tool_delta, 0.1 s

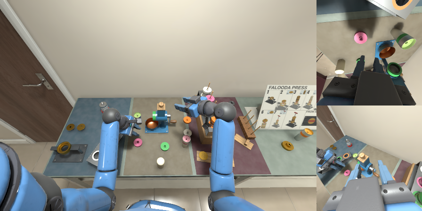R 114 536 453, -57 52 63, 72 -4 69, 52. L -119 716 397, 38 91 17, 19 -26 94, 28. Base. Camera 844, 0 77 63, 100 0 0

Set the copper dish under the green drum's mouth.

done
